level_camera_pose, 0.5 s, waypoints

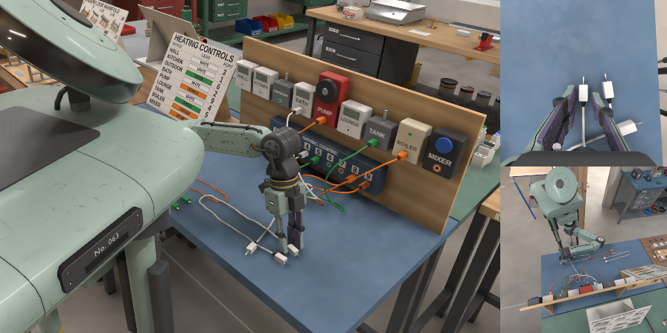R 130 684 773, 16 97 -20, -79 0 -62, 26. Base. Camera 1558, 3 52 85, 100 -5 0
R532671443516597480421500438026 B500500500

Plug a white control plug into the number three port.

R532671443516597480421500438000
